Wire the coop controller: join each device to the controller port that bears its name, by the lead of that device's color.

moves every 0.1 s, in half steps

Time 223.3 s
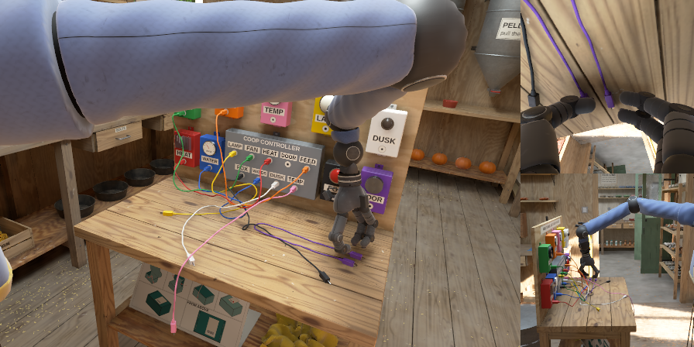C521 R571627450517596478577501564034t500471659i515527660m485528660e547495371

hold
hold
R503504501502498499500t500505499i500496500m500492500
R506510504m500490500
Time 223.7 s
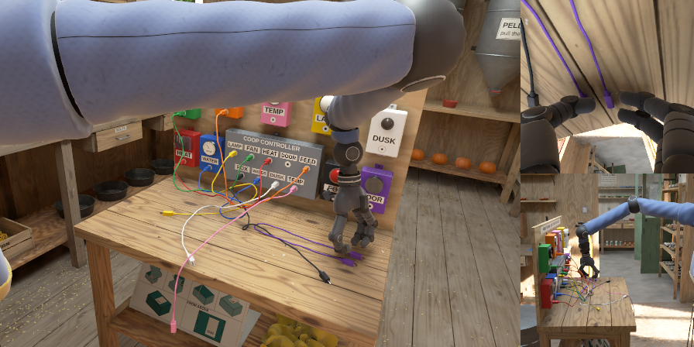C521 R571628450518596479576500565032t500472659i515527660m485526660e547496371

R503510503t500504500i500496500m500495500
R499506503t500503500i500496500m500496500
R497506499i500496500
R497506499t500503500i500496500
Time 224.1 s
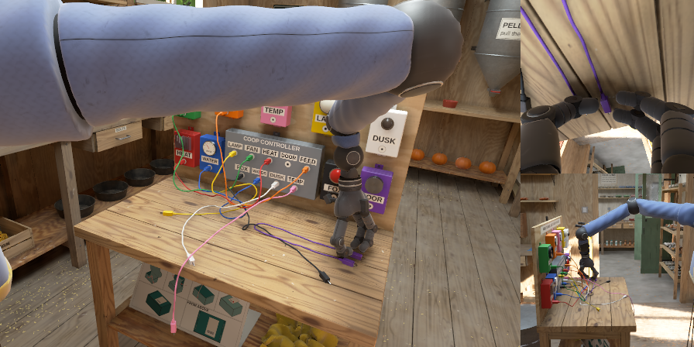C521 R572630450518596479576500565022t500476659i515522660m485520660e547498372

R497506499t500504500i500497500
R496506500t500501500i500499500m500498500
R497508499t500505497i500496498m500495498
R499510498t500509495i500492496m500492496
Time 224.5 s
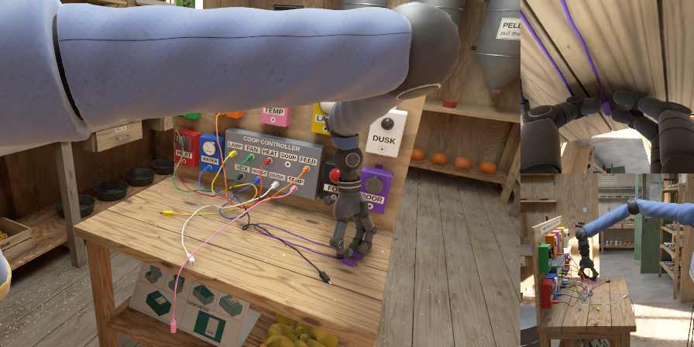C521 R572632451517596479576500565016t500480657i515518659m485517660e547499373

Rt500507497i500493497m500494497
Rt500502500i500498500m500497499
Rt500500502i500501502m500498501
Rt500498502i500503502m500499501
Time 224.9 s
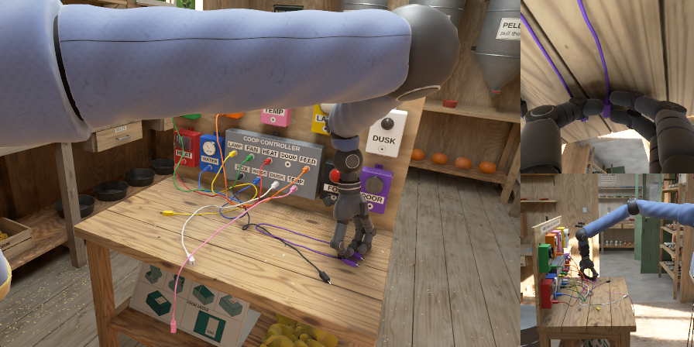C521 R572632451518596479576500565007t500484655i515513657m485514658e547499372

Rt500498502i500503502m500500501
R497504497t500500501i500501501m500498501
R496506495
R496508495t500502500
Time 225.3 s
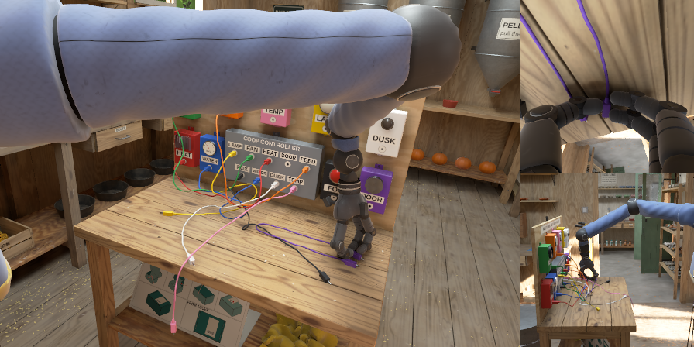C521 R572632451518596480576499565009t500483657i515513657m485513658e547499372

hold
hold
hold
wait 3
R497496499500500500500
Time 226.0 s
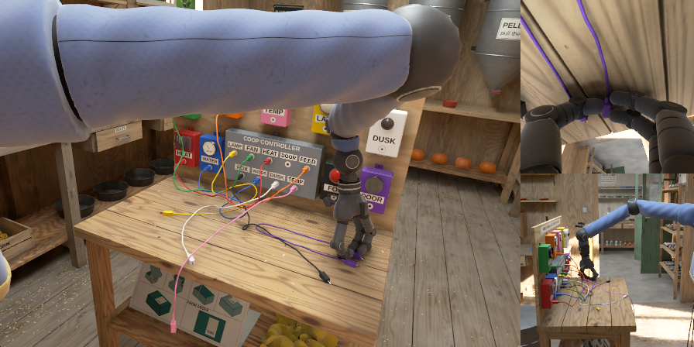C521 R572632451518596480576499565008t500483657i515513657m485513658e547499372

hold
hold
Rt500502499i500500501
hold
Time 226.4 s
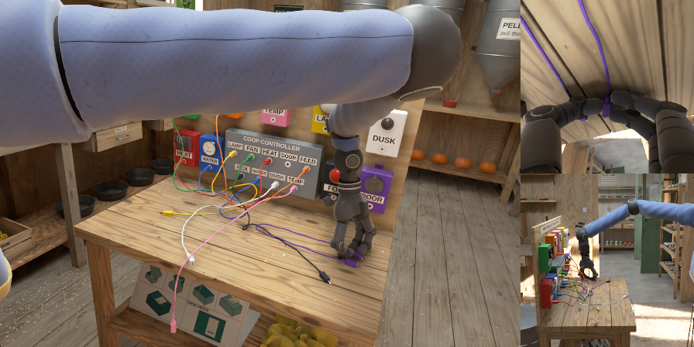C521 R572632451518596480576499565008t500483657i515514658m485513659e548499372

R497496499
Ri500499501
Rt500502499m500498500
hold
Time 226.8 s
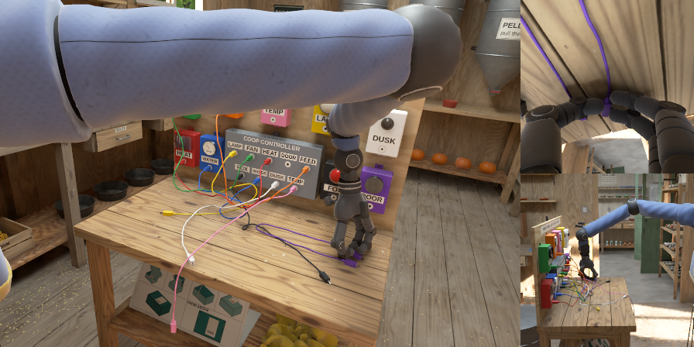C521 R572632451518596480576499565007t500484657i515513659m485513660e547499372

R497496499
Rt500502499m500497499
Ri500499500
hold
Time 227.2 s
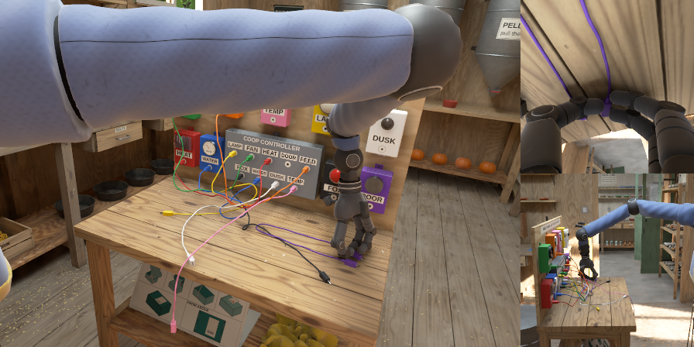C521 R572632451518596480576499565007t500484657i515513659m485513660e547499372

hold
Rt500501500m500499500
Rt500499500i500501500m500501500
Rt500498500i500503500m500502500
Rt500498500m500502500
Rm500502500
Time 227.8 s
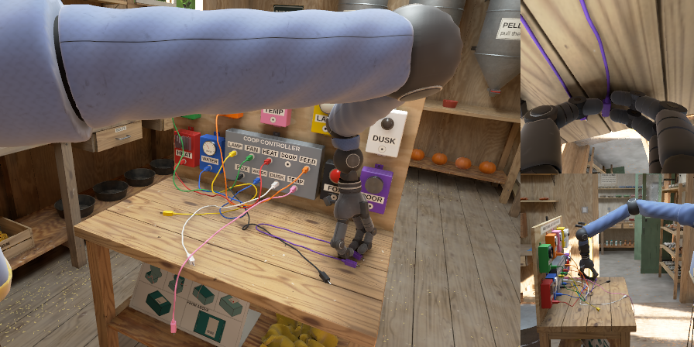C521 R572632451518596480576499565011t500482657i515515659m485515660e547499372

Rt500499500
hold
hold
Rt500501500
